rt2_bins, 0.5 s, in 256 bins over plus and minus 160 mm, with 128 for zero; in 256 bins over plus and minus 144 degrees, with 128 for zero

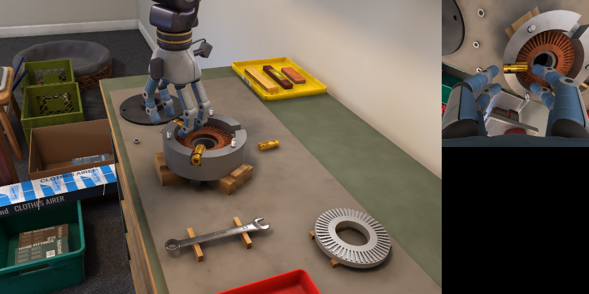R 777 251 105, -1 0 -100, 50 -87 -1, 56, tips 19 -36 147, 18 36 146, -18 35 146, -18 -35 147. Base. Camera 617 -377 483, 31 77 -56, 94 -35 4

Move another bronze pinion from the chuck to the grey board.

0 128 128 116 128 128 128 170 128 134 128 128 122 128 128 124 128 128 132 128 128 128 128
